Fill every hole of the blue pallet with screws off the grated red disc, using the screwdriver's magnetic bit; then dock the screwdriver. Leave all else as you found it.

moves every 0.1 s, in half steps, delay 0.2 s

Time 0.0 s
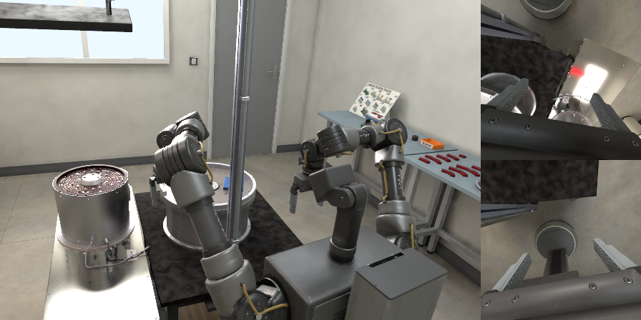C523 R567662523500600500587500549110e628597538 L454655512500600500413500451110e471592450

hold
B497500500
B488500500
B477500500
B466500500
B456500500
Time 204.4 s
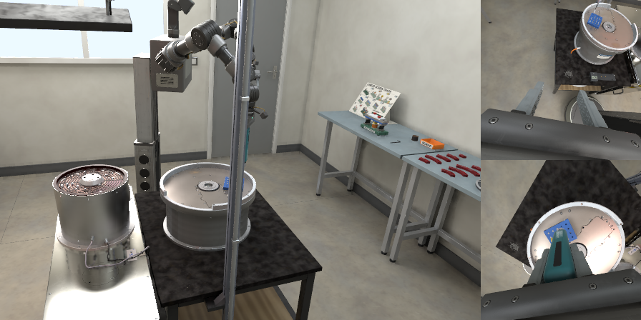C523 R514644630500600500470500405034e466535656 L525624799511577437402500483059e494542895

R498514500
R494528498
R494530498
R496526500
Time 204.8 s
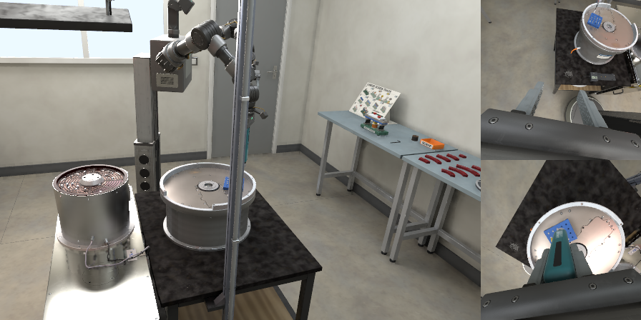C523 R514646631500600500470500405034e466536655 L525624800511577437402500483059e494542895

R498522500
R500518502
R500512502
R498510500
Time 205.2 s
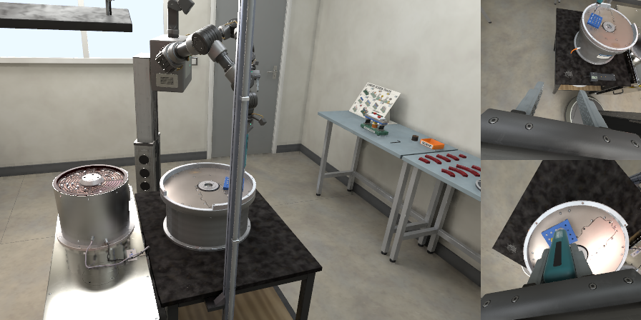C523 R513652630500600500470500405034e468540654 L525624799511577437402500483059e494542895

R500504496
R500500492
R502498488
R500496486
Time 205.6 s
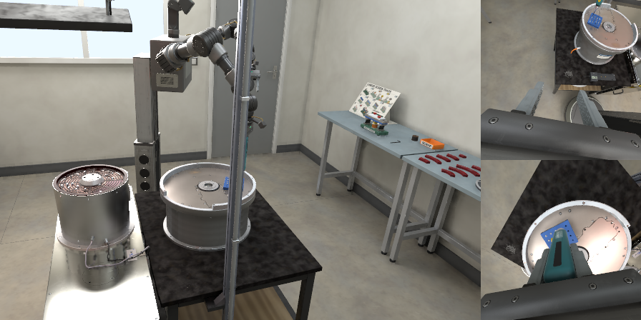C523 R513655630500600500470500405034e468542653 L525624800511577437402500483059e494542895

R500490490
R498482492
R490466494
R476452497
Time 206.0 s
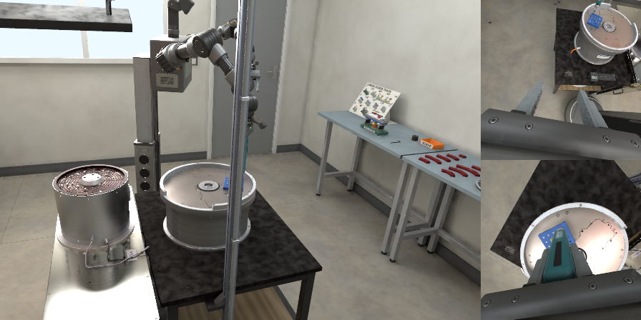C523 R513654627500600500470500405034e468543653 L525624800511577437402500483059e494542895

R450440496
R426438493e436440492
R410444491
R404452489
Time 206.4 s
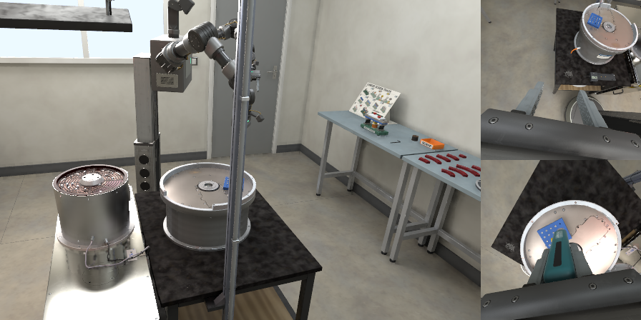C523 R508645626500600500470500405034e461535652 L525624800511577437402500483059e494542895

R398460489500500502500
R398468487e420460497
R396476488e422466501
R394482488e424472501
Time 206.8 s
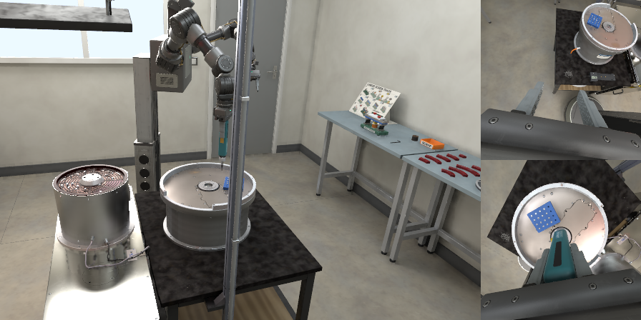C523 R488635623501600500470500405034e443524649 L525624800511577437401500483059e494542896

R392490490e426476503
R394494490e432480504
R392496488e434482506
R394498488e438484510
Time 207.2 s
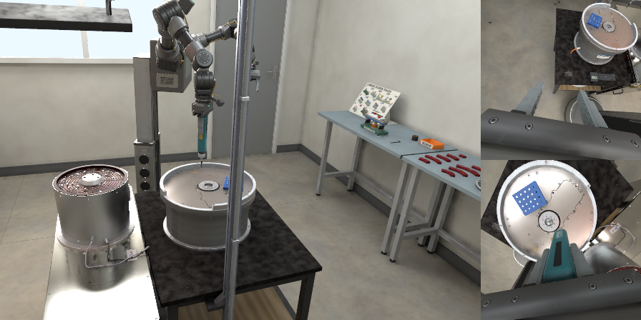C523 R465631620500600500470500405034e426518649 L525624800511577437402500483059e493542896

R394498488e442486512
R394496488e444486514
R396496490e448488514
R394498490e450492514
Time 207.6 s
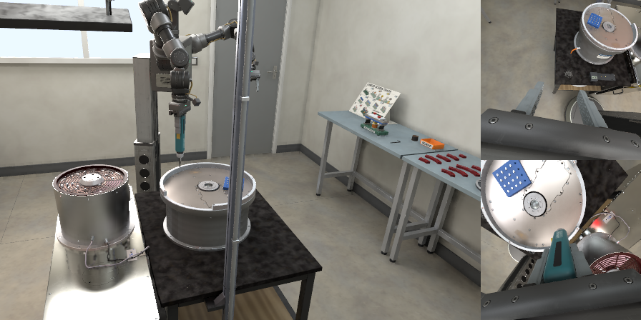C523 R442631617500600500470500405034e412515651 L525624800511577437401500483059e493542896

R394498488e450494514
R394496488e452496512
R394496488e454498512
R396498488e458502511
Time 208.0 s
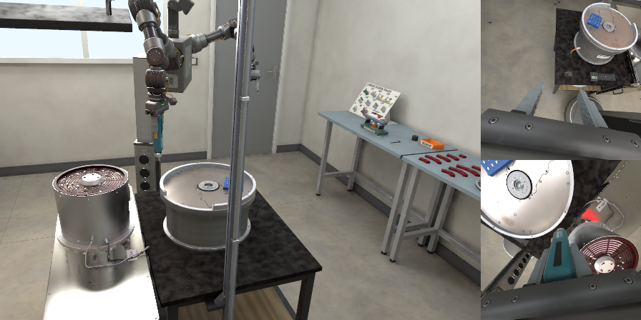C523 R419631614500600500470500405034e400513653 L525624800511577437402500483059e493542896

R394498488e458504509
R394496488e458506509
R394496488e460510507
R394498490e460514505
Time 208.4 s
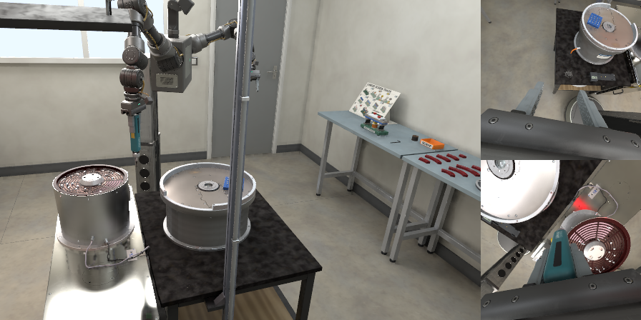C523 R396631611500600500470500405034e390513656 L525624800511577437402500483059e494542896

R394498490e460516503
R394498488
R396496488
R400498489
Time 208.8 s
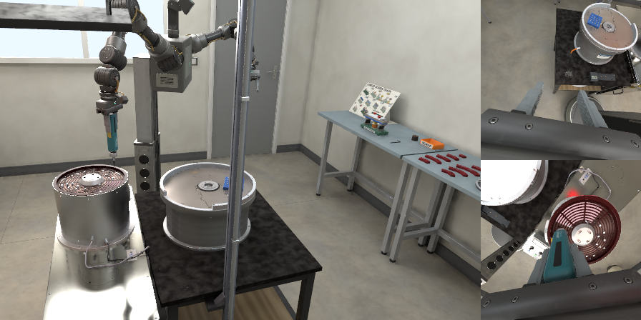C523 R373631608500600500470500405034e381516657 L525624800511577437402500483059e494542896

R420508493
R444516494
R474510497
hold
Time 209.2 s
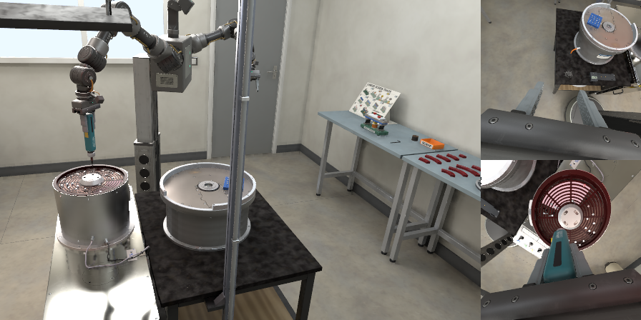C523 R352632606500600500470500405034e372522657 L524624800511577437402500483059e494542896

R502496502
hold
hold
hold
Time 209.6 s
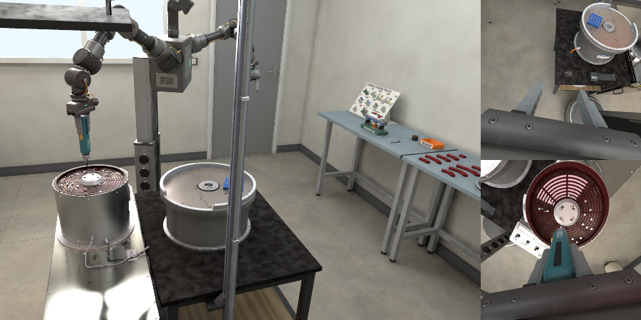C523 R348634605500600500470500405034e371524656 L525624799511577437402500483059e494542895

R498514500
R500530500
R502532500
R502524500
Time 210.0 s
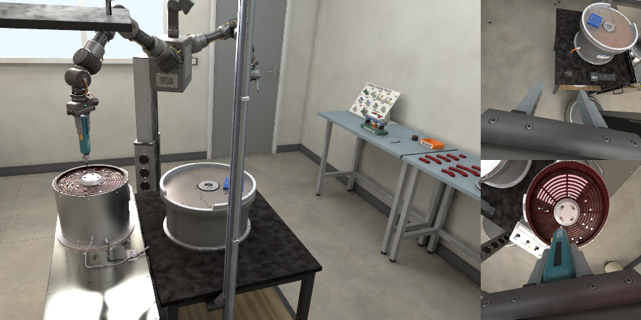C523 R348635605500600500470500405034e370525656 L525624800511577437402500483059e494542895

R500516502
R500508502
R500498502
R500488502
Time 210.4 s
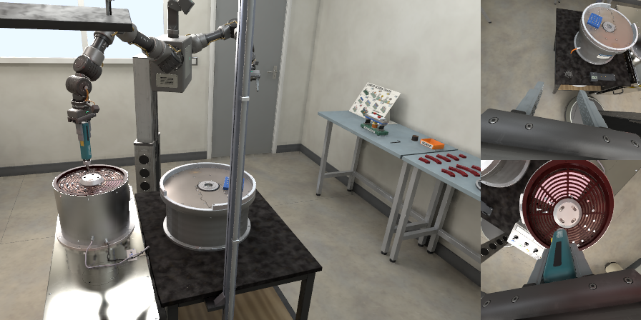C523 R349641605500600500470500405034e369529654 L525624799511577437402500483059e494542895

R500468502
R506450502
R536446505
R570456510e540452513
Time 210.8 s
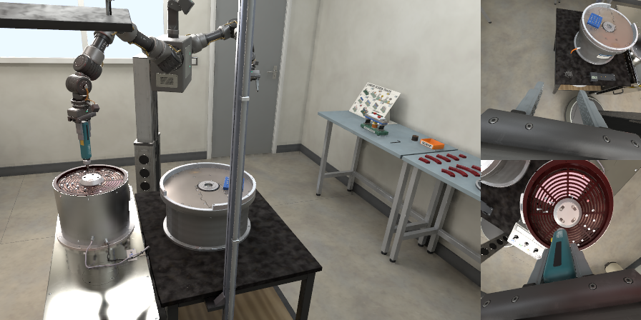C523 R348639605500600500470500405034e369528655 L525624799511577437402500483059e494542895

R592474513e546458506
R606490512e544468503
R608498510e542476499
R604498510e542480497
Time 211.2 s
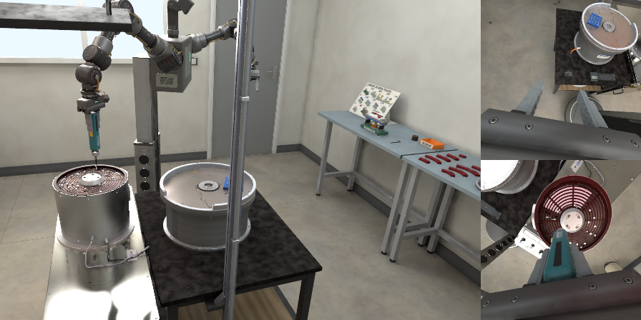C523 R361630607499600500470500405034e377518657 L524624800511577437402500483059e493542895

R604498512e542484497
R605498514e542488495
R607498514e542490493
R606496512e542492493
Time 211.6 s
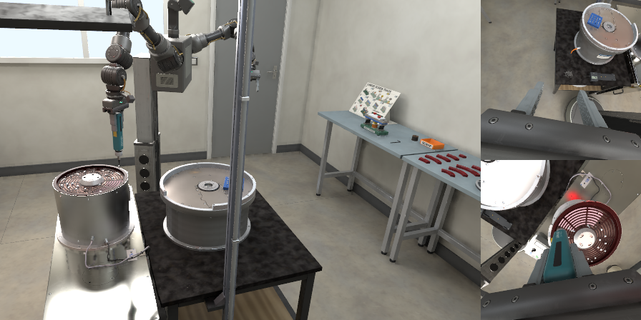C523 R384630609499600500470500405034e386514657 L525624799511577437402500483059e494542895

R606498512e544496491
R606498512e546498490
R604498512e546500490
R604498512e548504488
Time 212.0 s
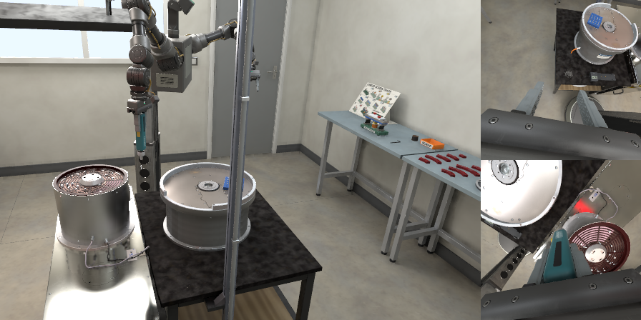C523 R408630612499600500470500405034e396512655 L525624800511577437402500483059e494542895

R607498514e548506488
R605498514e550506490
R605498516e554508490
R605498516e556510490
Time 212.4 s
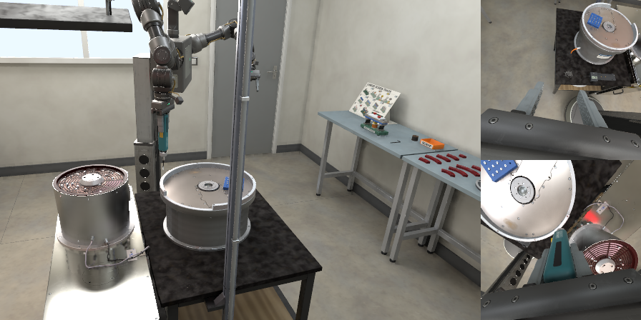C523 R431630615499600500470500405034e407513653 L525624800511577437402500483059e494542895

R605498516e558512492
R605500518e560516492
R605506518e564520492
R603512519e570524494
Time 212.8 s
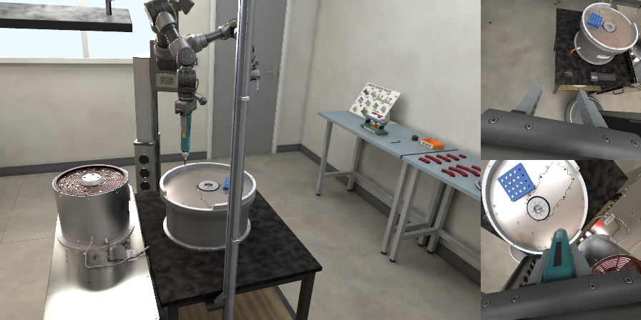C523 R454630618499600500470500405034e420515651 L525624800511577437402500483059e493542895

R603522519e574532493
R601528517e576536495
R597532515e578538499
R591534515e576540505
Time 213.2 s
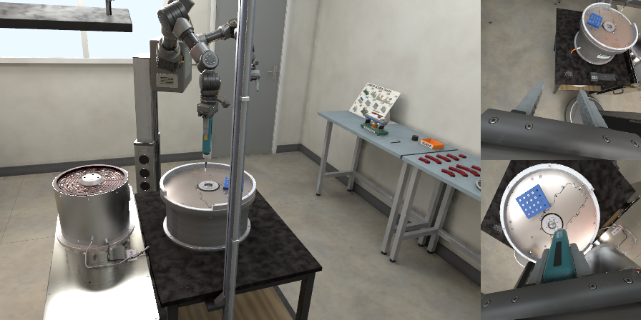C523 R476633622499600500470500405034e435521649 L525624800511577437402500483059e493542895

R573536514
R546532508
R520518505
R504502502
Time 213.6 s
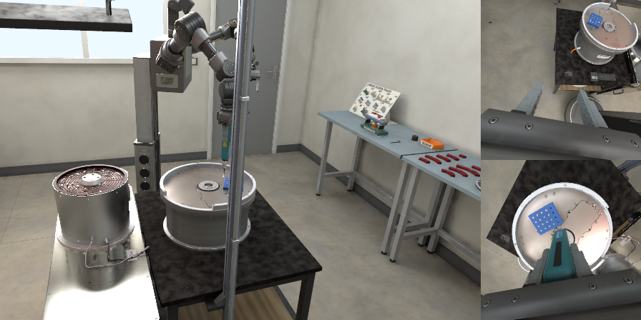C523 R495642626499600500470500405034e452530650 L525624800511577437402500483059e493542895

R498496500
hold
hold
hold
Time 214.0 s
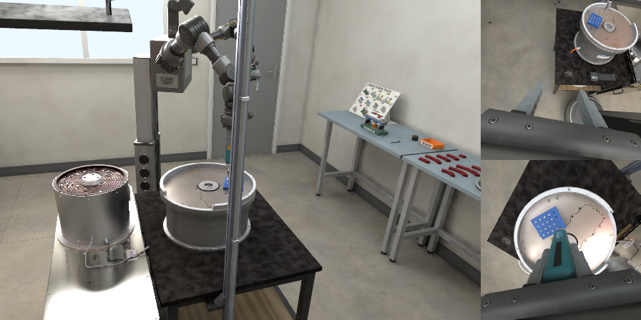C523 R498644626500600500470500405034e454532650 L525624799511577437402500483059e493542895

R500514500
R498528500
R496532500
R498526500
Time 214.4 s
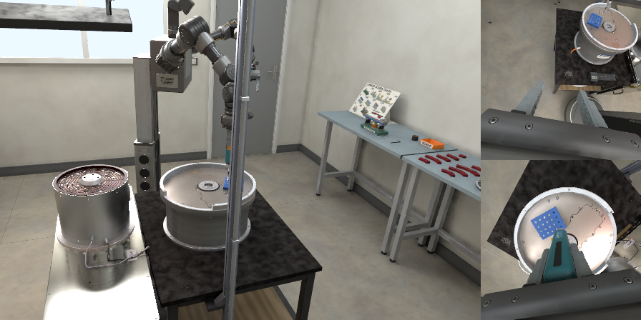C523 R498645626500600500470500405034e455533650 L525624800511577437402500483059e493542896

R500520500
R500516502
R500514502
R498512500
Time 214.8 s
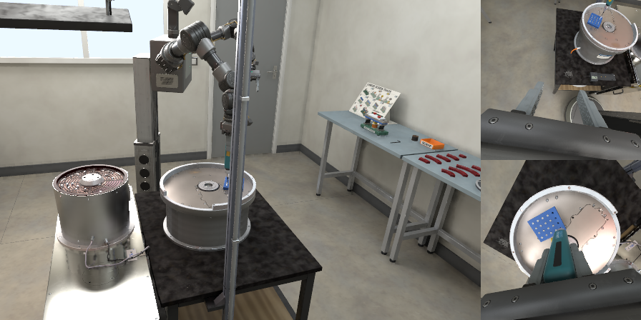C523 R498652626500600500470500405034e456537648 L525624799511577437402500483059e493542896

R498506496
R500500492
R502498488
R502496486
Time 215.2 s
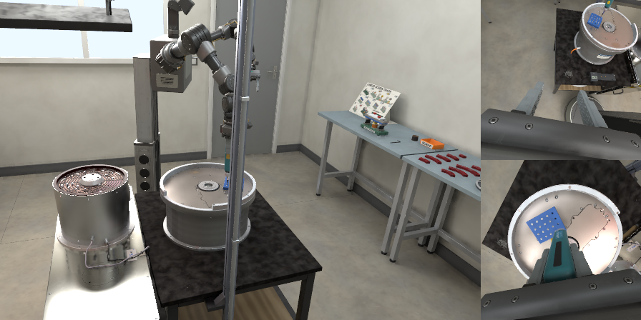C523 R498655626500600500470500405034e457540647 L525624800511577437402500483059e493542896

R502490488
R498480490
R490464492
R476452495e474462505
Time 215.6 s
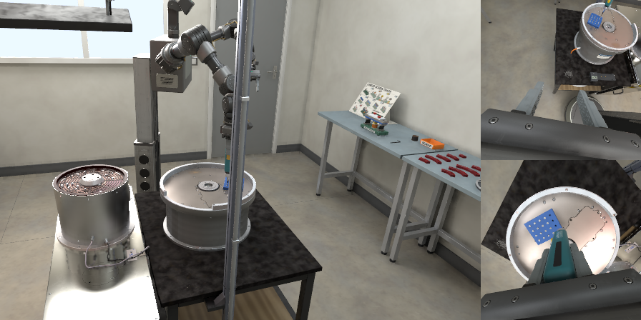C523 R498654623500600500470500405034e457540647 L525624799511577437402500483059e493542896

R450440490e454450502
R427438482e434446498
R411444479e424452497
R403454475e422458501
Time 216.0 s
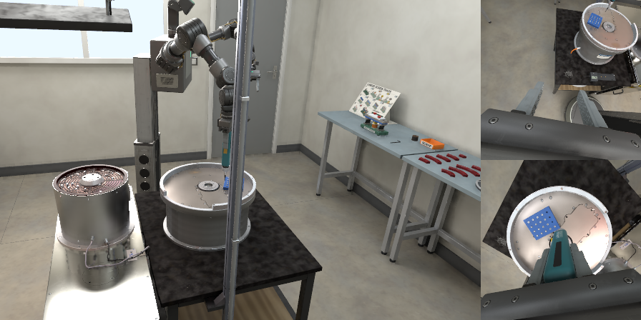C523 R493645620500600500470500405034e450532648 L525624800511577437402500483059e493542895

R401462475e426464503
R401468475e430468504
R399476473e436472506
R397484473e440478506
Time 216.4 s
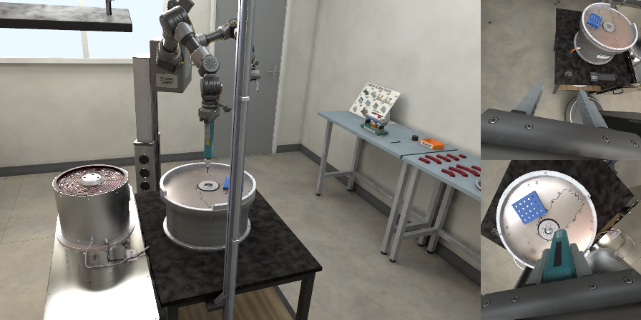C523 R473635615500600500470500405034e433523647 L525624800511577437401500483059e493542896

R395490474e442484504
R395494474e444490504
R393498472e448494504
R395498472e452496506
